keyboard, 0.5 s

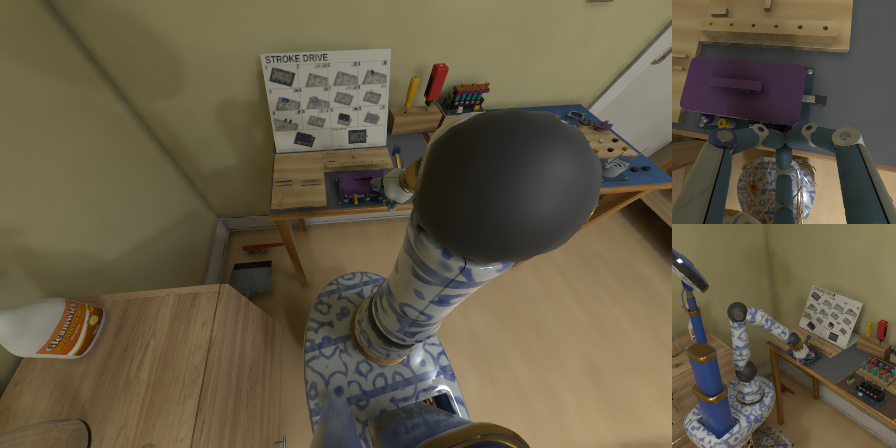R 146 530 455, -21 85 49, 91 35 -21, 3, tips 0 -8 133, 9 5 133, -9 5 133. Base. Head -14 57. Camera 563, 0 84 54, 100 0 0

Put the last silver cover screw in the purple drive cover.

> a1 f5 w2 x3
